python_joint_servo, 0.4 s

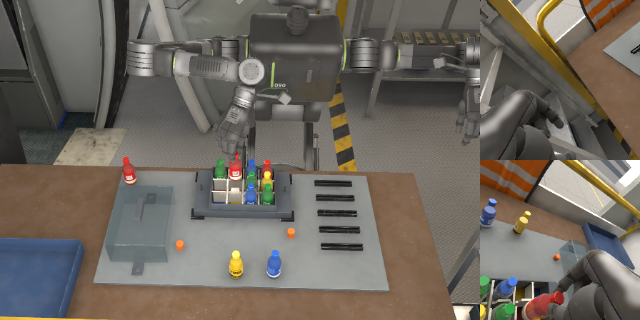R joints 128 40 -95 118 -102 103 -78, 469 -172 184, 5 -3 -100, 87 -50 6, 3, tips 15 33 124, 16 57 126, 7 45 63, -10 43 56, -22 42 51. L joints 138 91 -92 115 89 -87 24, 402 431 211, 6 0 -100, -100 1 -6, 20, tips 15 -22 124, 15 -72 126, 7 -43 74, -10 -40 66, -21 -39 59. Torso joints 204. Base. Camera 1337 -131 1087, -69 -2 -73, -3 100 0
right.servo_j([2.237, 0.701, -1.655, 2.054, -1.778, 1.794, -1.369])
right.gripper.move(0.003)
right.move_thumb(0.015, 0.033, 0.124)
right.move_index(0.016, 0.057, 0.126)
right.move_middle(0.007, 0.045, 0.063)
right.move_ring(-0.010, 0.043, 0.056)
right.move_little(-0.022, 0.042, 0.051)
left.servo_j([2.400, 1.587, -1.611, 2.006, 1.554, -1.524, 0.416])
left.gripper.move(0.020)
left.move_thumb(0.015, -0.022, 0.124)
left.move_index(0.015, -0.072, 0.126)
left.move_middle(0.007, -0.043, 0.074)
left.move_ring(-0.010, -0.040, 0.066)
left.move_little(-0.021, -0.039, 0.059)
torso.move(0.204)
base.move(0.000, 0.000, 0.000)

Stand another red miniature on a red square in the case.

right.servo_j([2.220, 0.714, -1.657, 2.064, -1.795, 1.775, -1.359])
right.gripper.move(0.000)
right.move_thumb(0.016, 0.047, 0.120)
right.move_index(0.018, 0.043, 0.121)
left.move_index(0.016, -0.072, 0.125)
left.move_middle(0.007, -0.044, 0.074)
left.move_ring(-0.010, -0.040, 0.065)
left.move_little(-0.022, -0.039, 0.059)
